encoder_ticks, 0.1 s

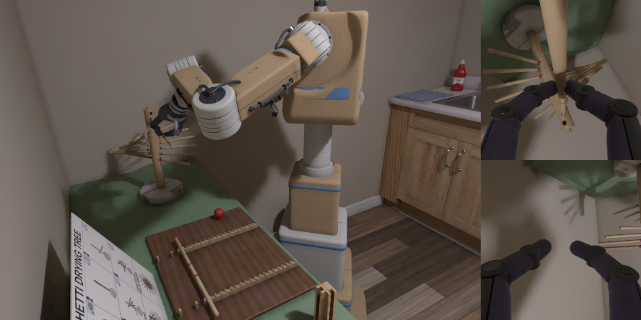R joints -33 12 -5 141 0 -42 -75, 359 -256 285, 89 11 -44, -7 99 11, 19, tips 0 -18 146, 0 17 147. L joints 49 54 -44 119 -64 -33 -17, 480 247 340, 64 -32 -69, 69 64 34, 4, tips 0 11 146, 0 -9 146. Torso joints 683. Base. Camera -72 1108 654, 29 -87 -39, -95 -30 -5
1669,2187,1992,3647,2048,1566,1200,19,0,-18,146,0,17,147,2607,2666,1552,3406,1318,1678,1859,4,0,11,146,0,-9,146,683,0,0,2048

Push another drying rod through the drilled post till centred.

1669,2187,1992,3648,2048,1566,1200,19,0,-18,146,0,18,147,2614,2653,1548,3399,1312,1671,1863,0,0,1,141,0,7,138,683,0,0,2048
